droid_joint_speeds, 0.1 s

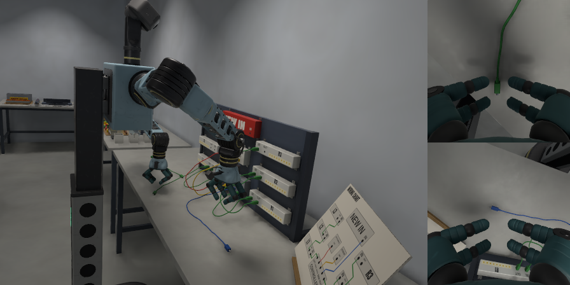R joints 42 106 -73 130 78 -58 -77, 289 -401 173, 2 1 -100, -30 95 0, 24, tips 19 -20 109, 19 20 109, -19 20 109, -19 -20 109. L joints 33 50 -93 127 32 -76 -127, 215 132 40, -2 -3 -100, 85 -53 0, 24, tips 19 20 109, 19 -21 109, -19 -20 109, -19 20 109. Torso joints 806. Base. Camera -184 -1214 589, 44 87 -22, 90 -43 9

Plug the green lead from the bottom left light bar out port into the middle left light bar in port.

[0.00, -0.01, 0.00, -0.01, 0.00, -0.01, 0.00, 0.78, 0.000, 0.000, 0.000, 0.000, 0.000, 0.000, 0.000, 0.000, 0.000, 0.000, 0.000, 0.000, -0.04, -0.03, -0.03, -0.12, -0.05, 0.09, -0.02, 0.78, 0.000, 0.000, 0.000, 0.000, 0.000, 0.000, 0.000, 0.000, 0.000, 0.000, 0.000, 0.000, 0.000, 0.000, 0.000, 0.00]
